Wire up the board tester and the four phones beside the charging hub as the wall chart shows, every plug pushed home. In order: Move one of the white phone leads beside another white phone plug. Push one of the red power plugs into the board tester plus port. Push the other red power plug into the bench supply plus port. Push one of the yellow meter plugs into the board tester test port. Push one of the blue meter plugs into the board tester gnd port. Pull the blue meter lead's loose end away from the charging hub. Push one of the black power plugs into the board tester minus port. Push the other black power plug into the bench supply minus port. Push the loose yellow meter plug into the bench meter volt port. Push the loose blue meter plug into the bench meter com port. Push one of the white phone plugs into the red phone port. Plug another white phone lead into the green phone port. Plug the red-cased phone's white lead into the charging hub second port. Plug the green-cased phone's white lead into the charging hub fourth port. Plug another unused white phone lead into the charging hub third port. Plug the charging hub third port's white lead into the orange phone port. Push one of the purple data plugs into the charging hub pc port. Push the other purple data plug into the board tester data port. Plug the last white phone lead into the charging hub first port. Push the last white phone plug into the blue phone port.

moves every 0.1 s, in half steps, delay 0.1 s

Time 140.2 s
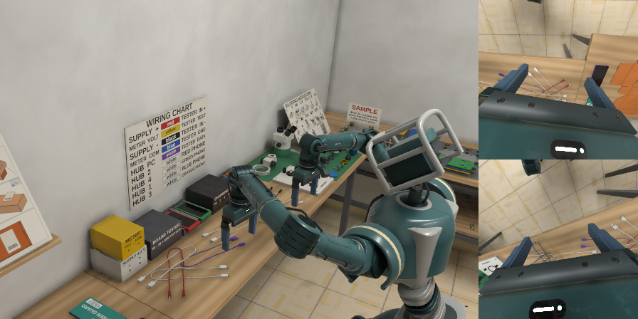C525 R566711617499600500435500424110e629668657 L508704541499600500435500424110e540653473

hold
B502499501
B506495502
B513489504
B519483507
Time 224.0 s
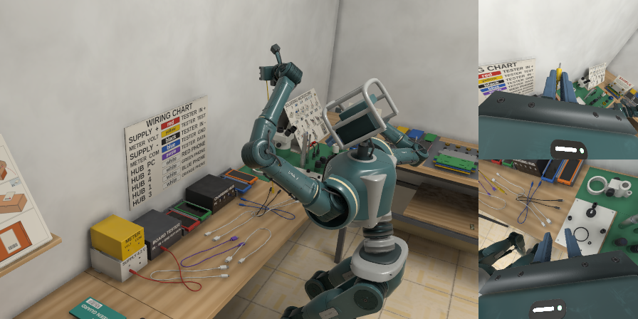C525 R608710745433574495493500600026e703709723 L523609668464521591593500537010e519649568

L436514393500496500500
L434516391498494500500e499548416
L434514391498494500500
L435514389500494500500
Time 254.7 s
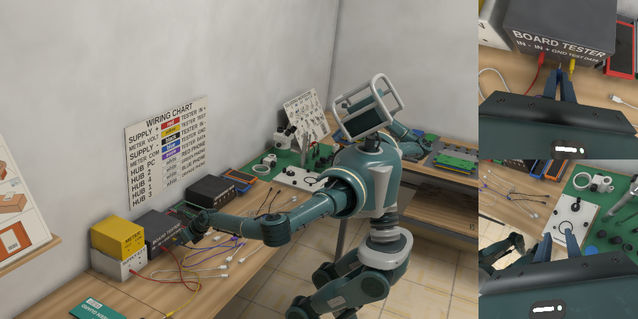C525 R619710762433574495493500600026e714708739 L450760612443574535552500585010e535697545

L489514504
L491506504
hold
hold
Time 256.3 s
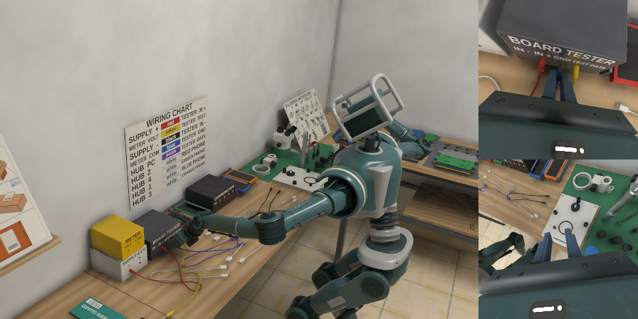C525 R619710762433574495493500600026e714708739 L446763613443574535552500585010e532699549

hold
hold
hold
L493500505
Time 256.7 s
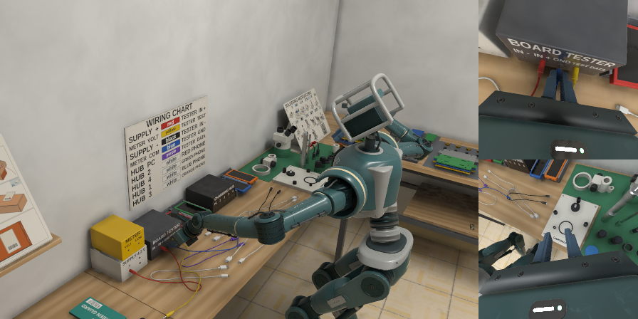C525 R619709762433574495493500600026e714708739 L445763614443574535552500585010e531699550

L488500508
L486500510
L486500510
L484502511
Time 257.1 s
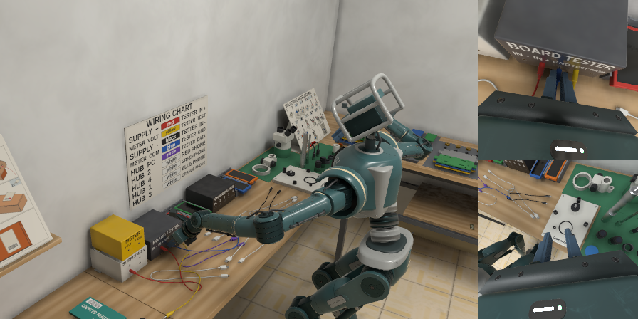C525 R619709762433574495493500600026e714708739 L444763614443575535552500585010e530699551

L484502511
L486502510
hold
L493500505
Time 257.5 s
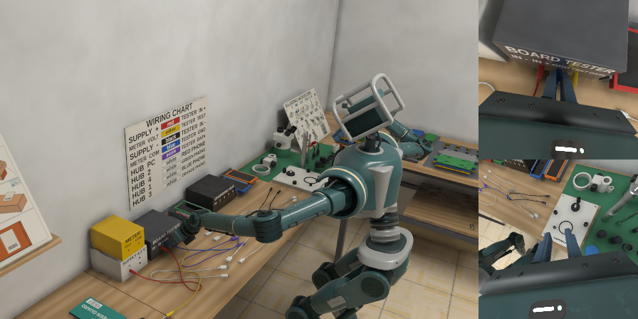C525 R619709762433574495493500600026e714708739 L443763615444575535552500585010e529699552

L495500503
L500500502
L502500500
hold
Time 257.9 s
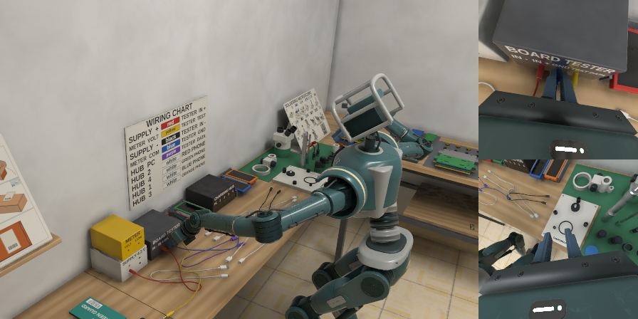C525 R619710762433574495493500600026e714708739 L443763615443575535552500585010e530699552

L502500500
hold
hold
L502500500500500500510
hold
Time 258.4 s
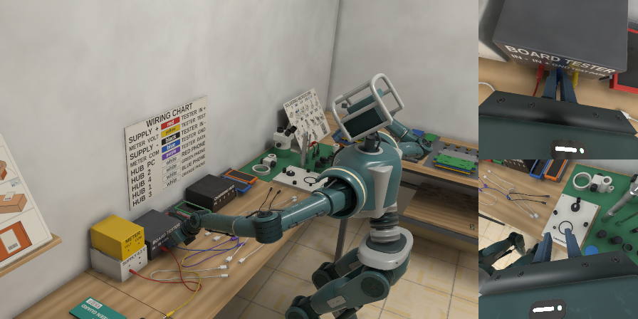C525 R619710762433574495493500600026e714708739 L443763615443574535552500585010e530699551

hold
hold
hold
L503490496
L507480495
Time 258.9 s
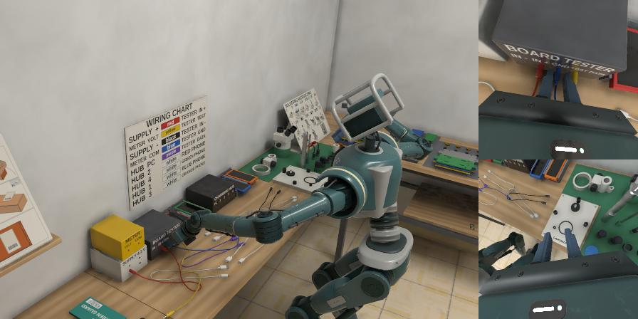C525 R619710762433574495493500600026e714708739 L443763615443574535552500585020e530699551

L516466489
L528458481
L530460481
L525470486
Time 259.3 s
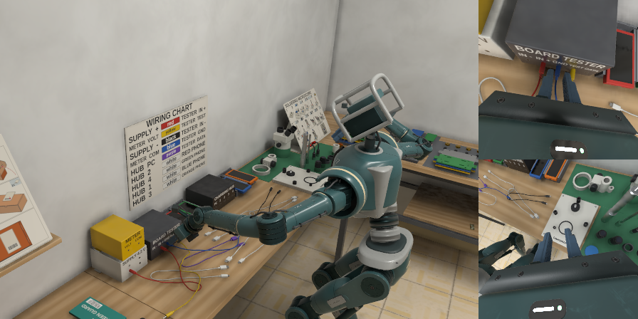C525 R619710762433574495493500600026e714708739 L447757613443574535552500585020e534697547

L514486490
hold
L500500500
hold
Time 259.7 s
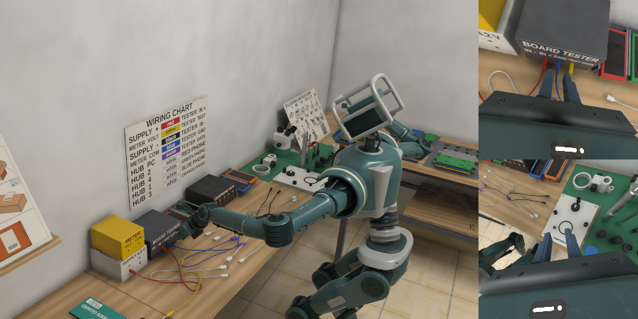C525 R619710762433574495493500600026e714708739 L450753610443574535552500585020e537696543

L502500500500502500503
L507500505500506500500
L518500515498510500500
L537500533496522499500
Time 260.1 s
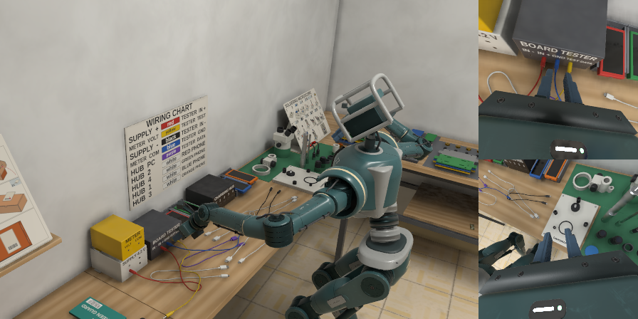C525 R619709762433574495493500600026e714708739 L452753611444574536555500584023e537696543

L556500549496536499500
L574500564494546499500
L588500575492554499500
L593502580492560497500
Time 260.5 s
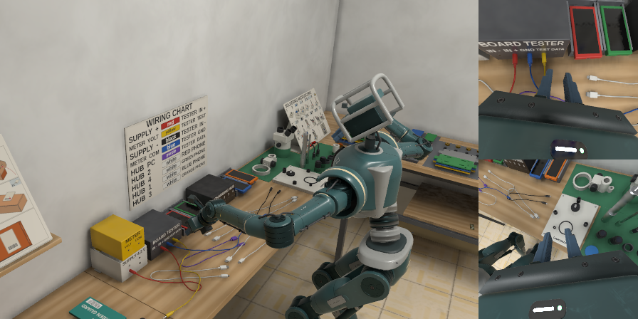C525 R619709762433574495493500600026e714708739 L465753623456576547576504565023e538696542

Re500498500 L595502580492560497500e483494517
L596500578492560499500
L596498578492560499500
L596500576492560497500
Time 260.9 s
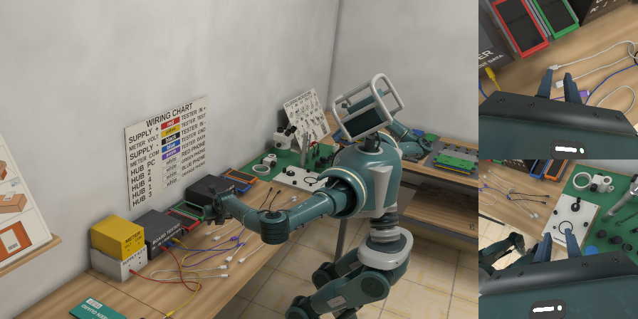C525 R619710762433574495493500600026e714708739 L488753643484581557598506520023e533696547

L596500574492560497500
L594500574492558499500
L595500572494558499500e457496568
L595500572492560497500
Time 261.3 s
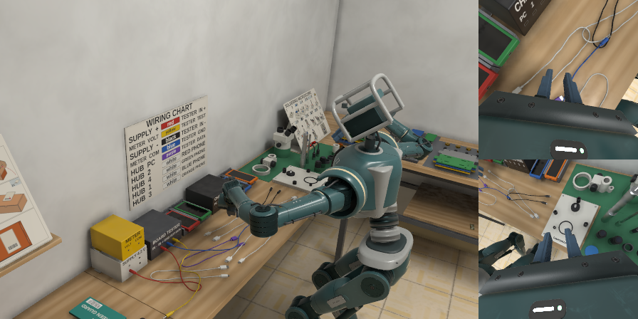C525 R619710762433574495493500600026e714708739 L506753657506584554598505481023e527696556

L593500570492560497500
L586504564492556499500
L575508556494550499500
L550524537496532499500
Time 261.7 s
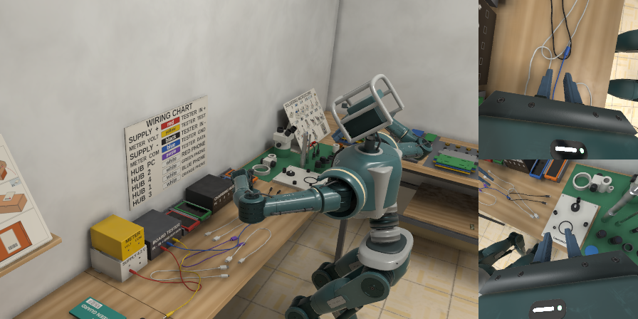C525 R619709762433574495493500600026e714709740 L525753672529586541581501442023e518696574

L525546519498514500500
L507560505
L500564502
L498554500e501518504
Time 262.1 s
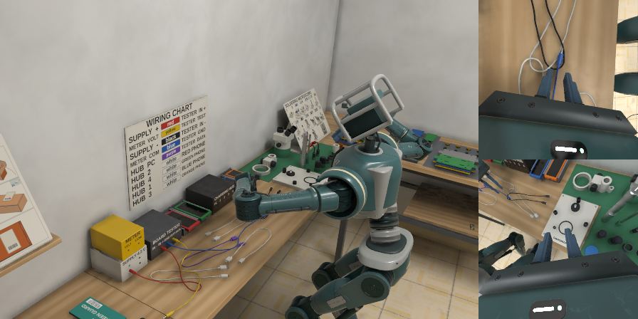C525 R619709762433574495493500600026e714709740 L530764676533587537574500433023e516701583

L500538498502500500477
L500522500
hold
hold
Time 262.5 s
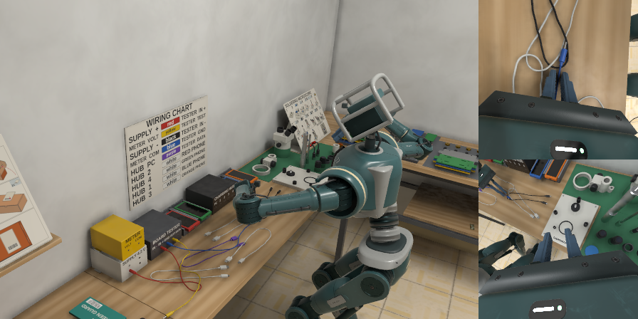C525 R619709762433574495493500600026e714708739 L529770676533586538574501433007e516704584

hold
hold
L500498498
L503486496
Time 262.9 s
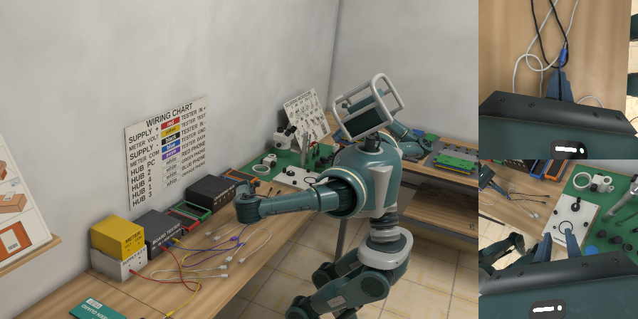C525 R619710762433574495493500600026e714708739 L529770676533587538574501433002e516704584

L510464492
L519452483500502500500
L536466470498510500500
L552488461498518498500
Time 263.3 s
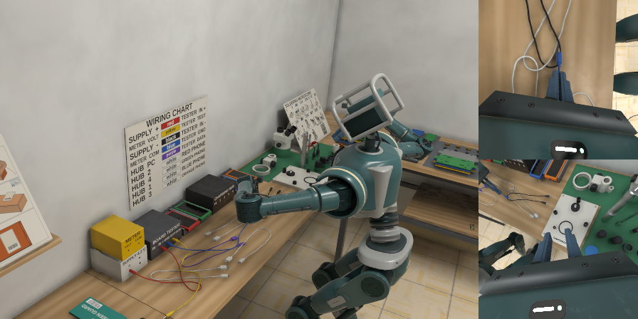C525 R619709762433574495493500600026e714708739 L534763672534587536572501431002e516700579

L554512459500518498500
L547528464500514500500
L531534477500508500500
L514528490500502500514e501504496
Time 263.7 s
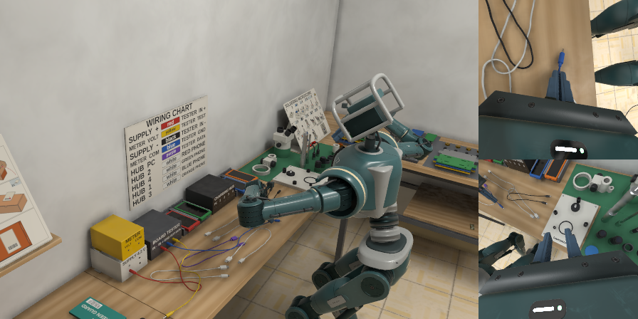C525 R619709762433574495493500600026e714708739 L544767665538587532565500424002e518702575

L505516497
hold
L500502500
L500500500
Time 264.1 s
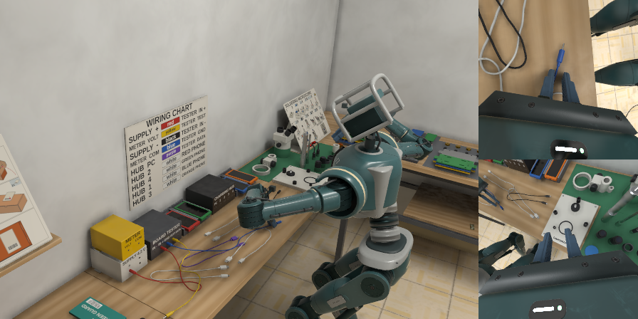C525 R619709762433574495493500600026e714708739 L544769665538587533565500424016e518702575

L500492502
L500480502
L500462500
L500448500
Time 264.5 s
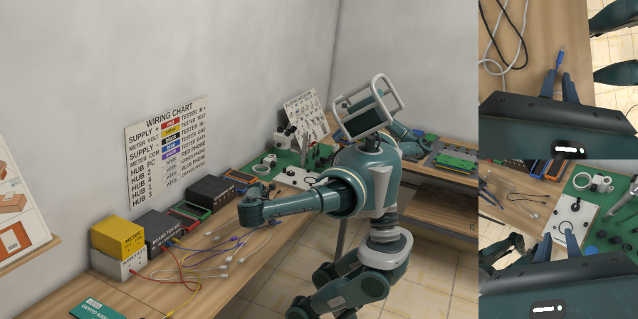C525 R619710762433574495493500600026e714708739 L544766665538587533565500424016e518702575

L498442500
L498444500
L500456500
L500474500
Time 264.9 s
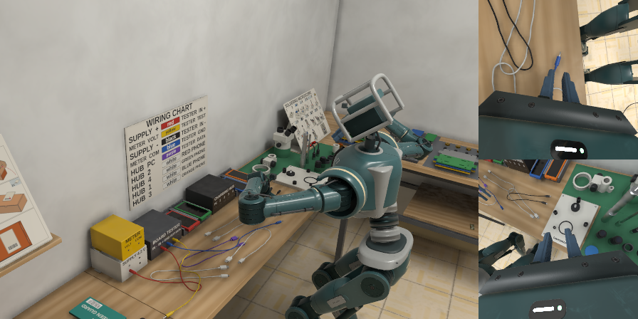C525 R619710762433574495493500600026e714708739 L544754665538587533565501424016e518697573

L500488500
hold
hold
hold
L501500514500498498504
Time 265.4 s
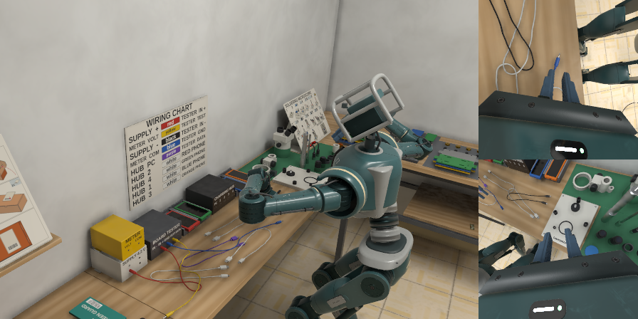C525 R619710762433574495493500600026e714708739 L544752665538587533565500424016e518696573

L504500533503494496500
L507498562505488495500e487500549
L511496587507482495500e484498566
L515494610509476494500e485500583
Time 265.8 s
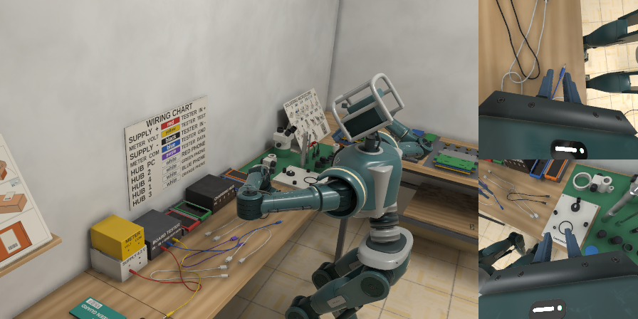C525 R619709762433574495493500600026e714708739 L545751675538585537570500428020e516696579

L516494625512474492500
L517494633514472492500
L515498631512470490500
L515504621512472492500
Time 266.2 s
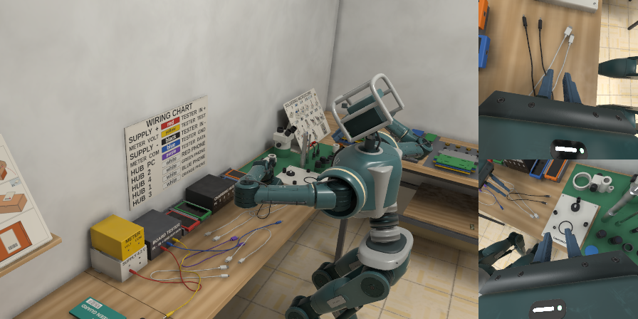C525 R619709762433574495493500600026e714708739 L548750702535579551582501443020e514697599

L513514610511478494500
L512528594507486495500e518518578
L509536577
L507532552
